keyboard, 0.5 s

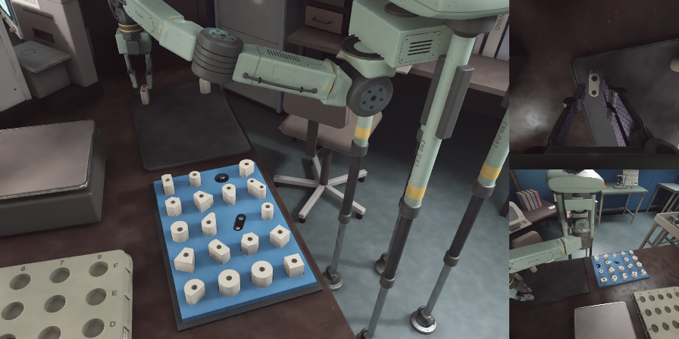R -324 588 1113, 1 100 0, 99 -1 12, 28. Base. Camera 659, 0 64 77, 100 0 0

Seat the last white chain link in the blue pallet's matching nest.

> f17
